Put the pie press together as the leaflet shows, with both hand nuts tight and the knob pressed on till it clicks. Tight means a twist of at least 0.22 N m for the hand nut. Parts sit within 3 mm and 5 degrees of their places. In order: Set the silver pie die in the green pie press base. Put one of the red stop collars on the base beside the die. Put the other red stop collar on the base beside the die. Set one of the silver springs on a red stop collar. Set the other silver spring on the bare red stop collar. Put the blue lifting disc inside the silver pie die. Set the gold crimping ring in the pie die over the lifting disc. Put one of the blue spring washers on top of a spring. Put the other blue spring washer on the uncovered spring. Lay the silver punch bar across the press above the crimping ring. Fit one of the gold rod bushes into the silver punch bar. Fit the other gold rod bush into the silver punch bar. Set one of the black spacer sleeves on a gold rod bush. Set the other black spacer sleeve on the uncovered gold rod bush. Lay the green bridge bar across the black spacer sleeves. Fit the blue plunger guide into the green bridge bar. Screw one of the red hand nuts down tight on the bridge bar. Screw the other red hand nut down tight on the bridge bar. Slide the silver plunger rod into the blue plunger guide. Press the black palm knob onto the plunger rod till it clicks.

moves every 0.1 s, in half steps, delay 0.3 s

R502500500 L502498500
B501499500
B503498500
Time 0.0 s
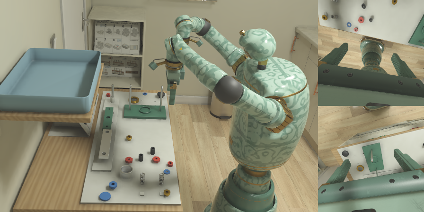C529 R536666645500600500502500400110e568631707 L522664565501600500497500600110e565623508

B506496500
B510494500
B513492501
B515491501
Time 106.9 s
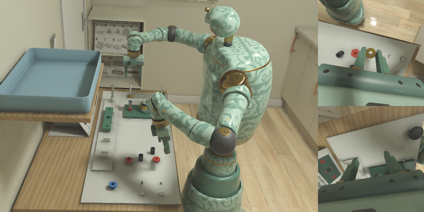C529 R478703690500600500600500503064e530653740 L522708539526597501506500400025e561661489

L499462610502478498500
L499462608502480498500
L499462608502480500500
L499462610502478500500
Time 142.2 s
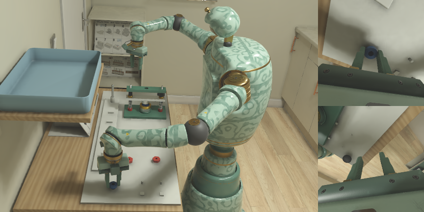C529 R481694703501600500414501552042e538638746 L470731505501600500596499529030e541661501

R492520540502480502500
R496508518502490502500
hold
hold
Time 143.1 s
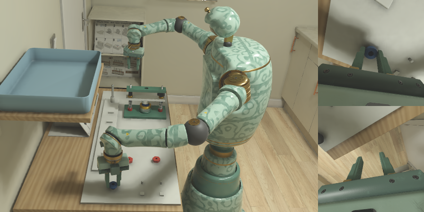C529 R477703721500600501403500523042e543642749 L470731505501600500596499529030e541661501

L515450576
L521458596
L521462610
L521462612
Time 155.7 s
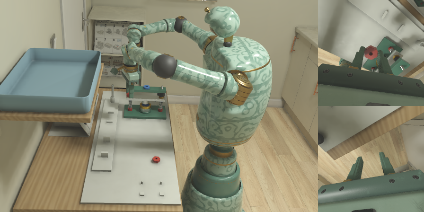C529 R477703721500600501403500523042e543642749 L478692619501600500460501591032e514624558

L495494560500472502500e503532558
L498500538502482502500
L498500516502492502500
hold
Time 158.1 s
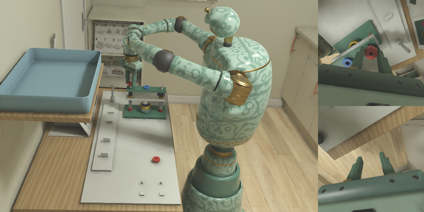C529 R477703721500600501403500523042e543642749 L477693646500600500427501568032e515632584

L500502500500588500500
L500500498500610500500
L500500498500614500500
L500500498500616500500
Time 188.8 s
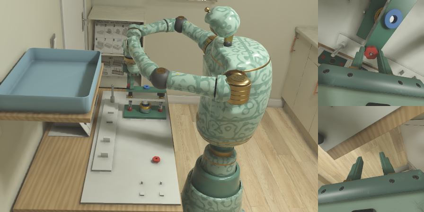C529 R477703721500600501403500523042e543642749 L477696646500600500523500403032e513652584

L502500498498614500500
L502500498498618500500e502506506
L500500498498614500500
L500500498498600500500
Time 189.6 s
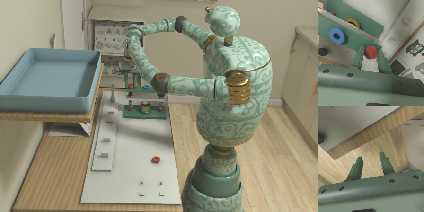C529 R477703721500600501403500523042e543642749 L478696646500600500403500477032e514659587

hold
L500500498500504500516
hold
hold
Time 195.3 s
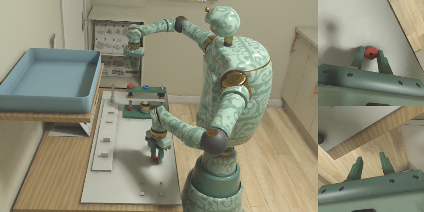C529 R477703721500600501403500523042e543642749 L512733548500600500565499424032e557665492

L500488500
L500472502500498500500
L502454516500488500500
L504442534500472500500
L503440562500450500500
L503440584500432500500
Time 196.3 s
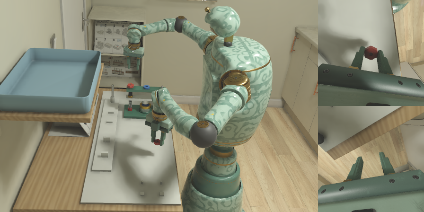C529 R477703721500600501403500523042e543642749 L513717562500600499590500455032e547660496

L503444594502420500500
L503442596502420500500
L505442596502422500500
L505446596502422500500
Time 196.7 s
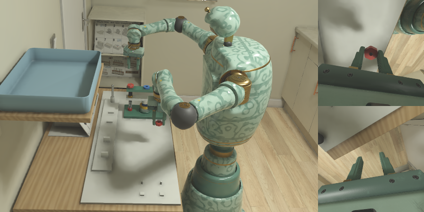C529 R477703721500600501403500523042e543642749 L513705582500600500599500512032e530651509

L505450598502418500500
L505456602502418500500
L505466606502418500500e485440604
L505476608502420500500
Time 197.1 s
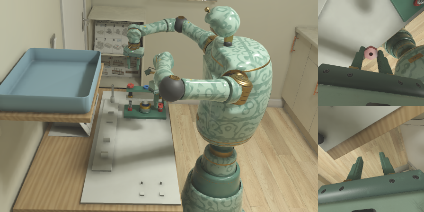C529 R477703721500600501403500523042e543642749 L514694601500600499577501563032e519634527

L503486608504420500500
L503492608504422502500
L505496602502426502500
L503498592502436502500
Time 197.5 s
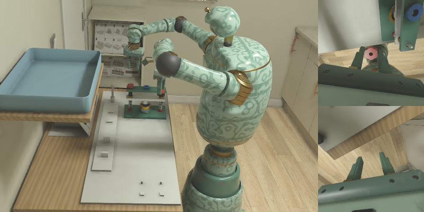C529 R477703721500600501403500523042e543642749 L515687623501600498529501596032e516621550

L501498568504454500500
L502500542504470500500
L500498518
L500498504502496500500
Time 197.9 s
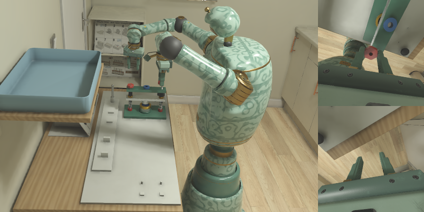C529 R477703721500600501403500523042e543642749 L515687643500600498480502598032e519613572

hold
hold
L508506502
L514512504
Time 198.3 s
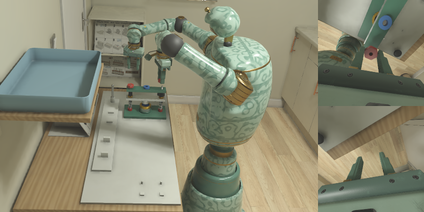C529 R477703721500600501403500523042e543642749 L515687647500600500471500596032e520612577

L512518504
L506520502
L504520500
L502514498
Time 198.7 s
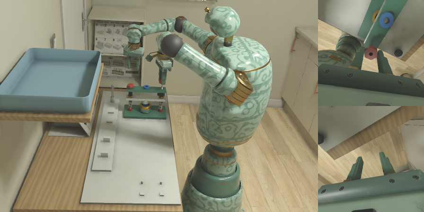C529 R477703721500600501403500523042e543642749 L517688648500600500471500596032e520613578

L502508500
L500502500
hold
hold
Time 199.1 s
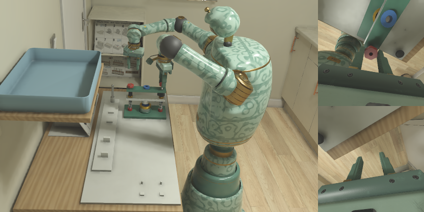C529 R477703721500600501403500523042e543642749 L517692648500600500471500596032e519615578

L502502500
L502506500
L502510500
L502508498500508500500
L500504498502546500500
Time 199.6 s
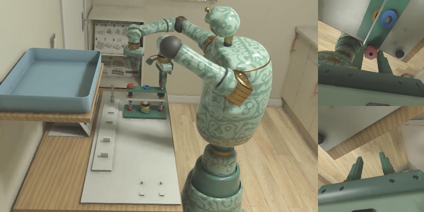C529 R477703721500600501403500523042e543642749 L517692648500600500471500596032e519615579

L500502500502588500500
L500500500502610500500e474558486
L500500500502614500500
L500500500502614500500
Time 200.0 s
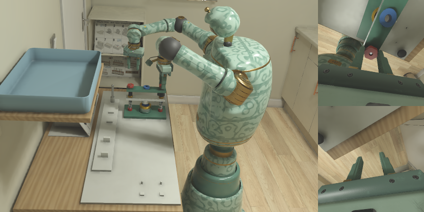C529 R477703721500600501403500523042e543642749 L517694648500600500484500599032e518617578

L500500500502616500500
L500500500502616500500
L500500500502616500500e488558496
L500500500502616500500
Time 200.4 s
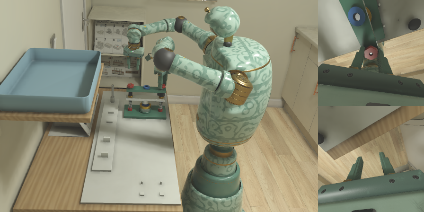C529 R477703721500600501403500523042e543642749 L517694648501600500560500580032e514628576

L500500500502614500500
L500500500502614500500e496556502
L500500500502616500500
L498500500502616500500e500554506
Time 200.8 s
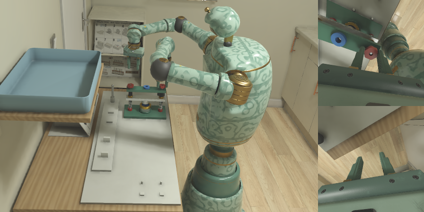C529 R477703721500600501403500523042e543642749 L518694648501600500600499510032e511639575

L498500500500614502500
L498500500502614502500e504552510
L498500500502616502500
L498500500502614502500
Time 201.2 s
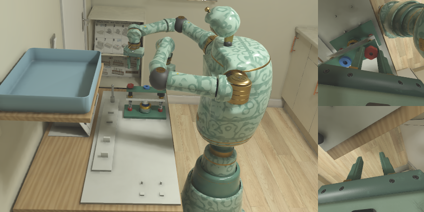C529 R477703721500600501403500523042e543642749 L518694648501600500574499433032e511650576

L498500500502614502500e504516504
L498500500502614502500e502504500
L498500500502614502500e500502498
L498500500502614502500e498500496
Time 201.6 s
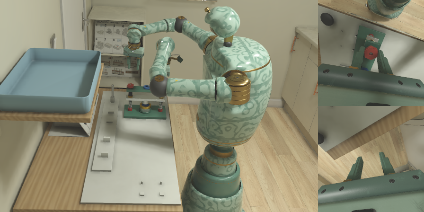C529 R477703721500600501403500523042e543642749 L518694648501600500500500400032e512659578

L498500500502616502500e498498496
L498500500502614502500e500500498
L498500500502614500500e502508500
L498500500500616500500e502508500
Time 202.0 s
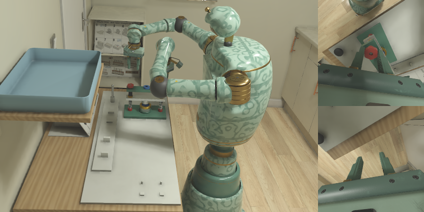C529 R477703721500600501403500523042e543642749 L518694648501600500427501432032e512659578

L498500500502616502500e500508500
L498500500502616502500
L498500500500610502500
L498500500500592502500
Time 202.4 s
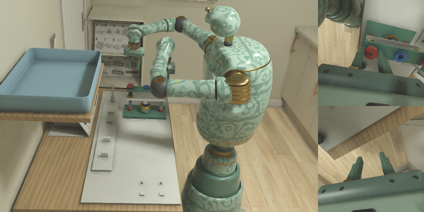C529 R477703721500600501403500523042e543642749 L518694648501600500400501508032e512660578

L498500500502566502500
L498500500502536502500
L498500500500514502500
hold
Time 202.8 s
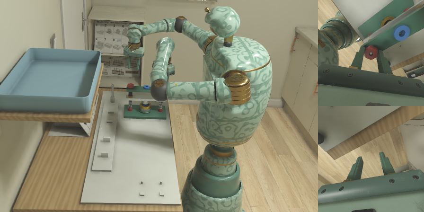C529 R477703721500600501403500523042e543642749 L518694648501600500434501575032e513664580

hold
L498500500500470502515
L500500500500440500511e496486494
L502500500500412500500
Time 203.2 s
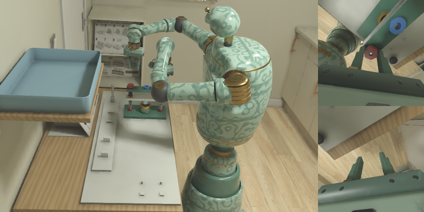C529 R477703721500600501403500523042e543642749 L518694648501600500448501585032e513666580

L502498500500396500500
L502498498500386500500e490456486
L502498500500384500500
L502500500500386500500
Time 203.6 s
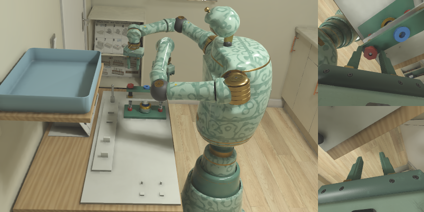C529 R477703721500600501403500523042e543642749 L517695648501600500421501561043e513663579

L502498500500384500500
L502498498502386500500e498456490
L502498498502386500500
L502500500500384498500
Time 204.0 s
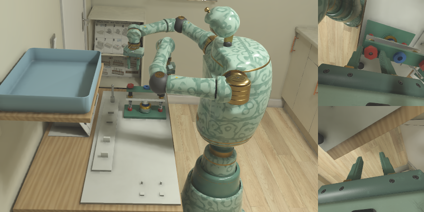C529 R477703721500600501403500523042e543642749 L517695648501600500402500482043e511652577

L502498500500386498500
L502498500500384498500
L502498498500386500500
L500498498500384500500
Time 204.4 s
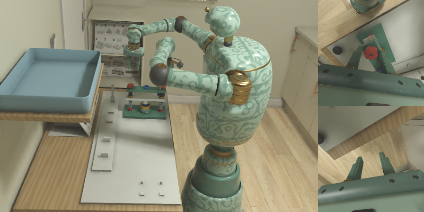C529 R477703721500600501403500523042e543642749 L518695648501600500446501416043e511643575

L502498500500386500500
L502500500500386498500
L502500500500386498500
L500498500500386498500
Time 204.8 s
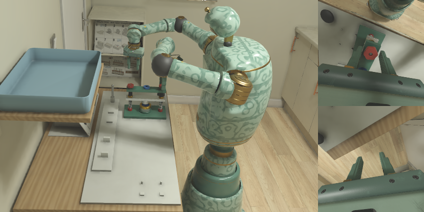C529 R477703721500600501403500523042e543642749 L518695648501600500527500404043e513631575

L502498500498386500500
L502498500498386500500
L502500500500386500500
L500500498500386500500e522464512
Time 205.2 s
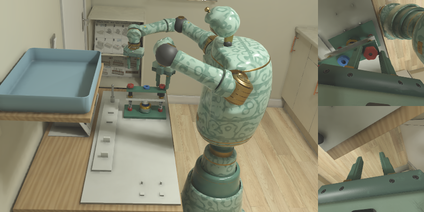C529 R477703721500600501403500523042e543642749 L518695648501600501589499455043e516621577

L500498498500386498500e512482506
L502498500500386498500e502496500
L502500500500392500500e500500498
L502498500500432500500
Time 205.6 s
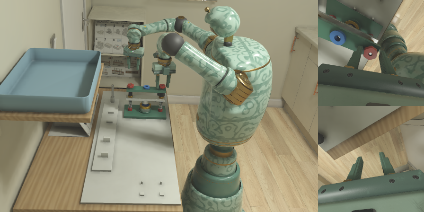C529 R477703721500600501403500523042e543642749 L518695648500600500593500536043e522612581

L502500500500472500500
L500498500
L500500498500502500479
hold
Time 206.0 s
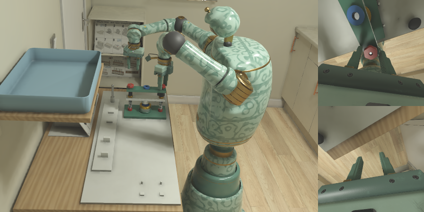C529 R477703721500600501403500523042e543642749 L518695648501600501549499587043e522611581

hold
L502498500
L502498500500506500500
L502498500500546500500
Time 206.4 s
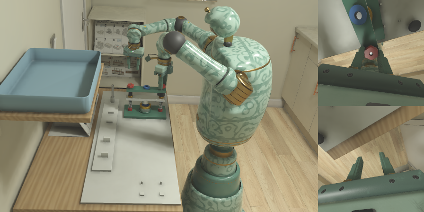C529 R477703721500600501403500523042e543642749 L517695648501600501547499588032e522611581

L502498500502588500500
L502498500502612500500
L502498502502616500500
L502498502502616500500
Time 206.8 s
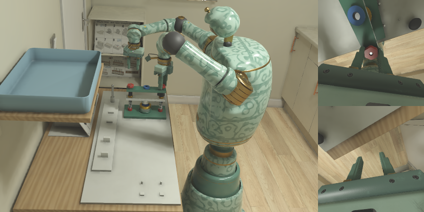C529 R477703721500600501403500523042e543642749 L517695648501600500557499582032e521612580

L502498502502616500500
L502498502502616500500
L502498502502616500500
L502498502502616500500
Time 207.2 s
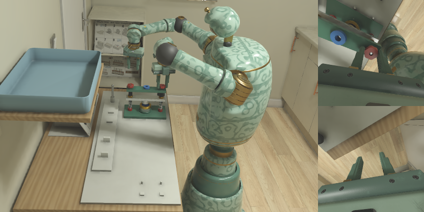C529 R477703721500600501403500523042e543642749 L517695647501600500599499515032e516623577

L502498502502614500500
L502498502502616500500
L502498502502616500500
L502498500502614500500
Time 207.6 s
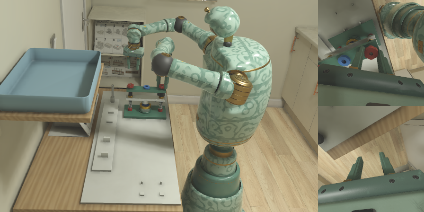C529 R477703721500600501403500523042e543642749 L517695648501600500578499437032e512634576

L502498500502614500500e498556504
L502498500502616500500
L502498500502616500500
L502498500502614500500
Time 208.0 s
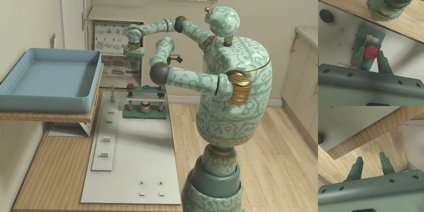C529 R477703721500600501403500523042e543642749 L517695648501600499505499400032e511644576

L502498498502612500500e506552508
L502498498502614500500e506542508
L500498498500614500500e504526506
L500498498500614500500e502510502
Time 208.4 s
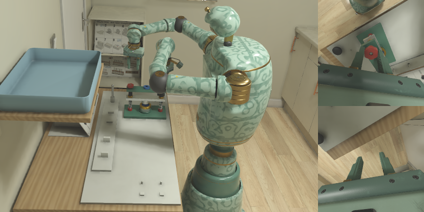C529 R477703721500600501403500523042e543642749 L517695648500600500430500429032e511654577

L500498498500616500500e500506500
L500498498500616500500
L500498498500610500500
L498498498500598500500
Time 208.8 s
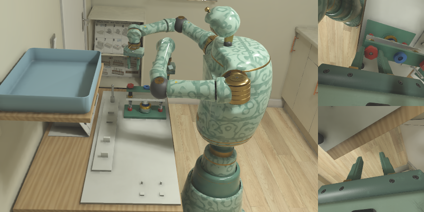C529 R477703721500600501403500523042e543642749 L518695648500600500400500504032e512660578

L498498498500576500500
L498498498500544500500
hold
hold
